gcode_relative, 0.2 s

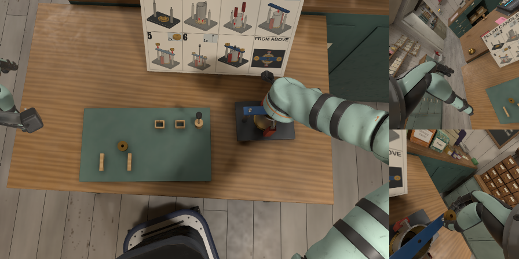R 374 -512 1015, 0 0 -100, -1 -100 0, 23, tips 13 20 104, 20 55 105, 5 56 105. L 467 30 1350, 0 0 -100, -100 0 0, 81, tips 13 10 103, 18 -89 104, 3 -90 105. Base. Camera 226 -174 1829, 21 -7 -98, -32 -95 0

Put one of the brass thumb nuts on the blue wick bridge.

T1 G91 G1 X0.3 Y0.9 Z-3.3 A-0.5 B1.2 C-0.5 S8.1
